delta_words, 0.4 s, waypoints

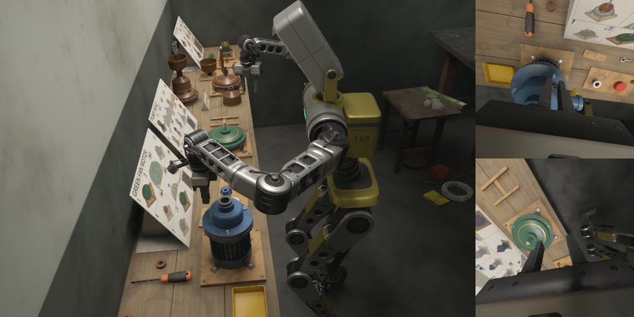R -9 782 1653, 0 100 0, 96 0 -26, 44. L -166 819 971, 0 100 -1, 4 1 100, 12. Base. Camera 1064, -5 57 82, 100 8 0

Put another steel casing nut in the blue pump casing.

R right 0 L left 1 down 30 close 12 B500500500
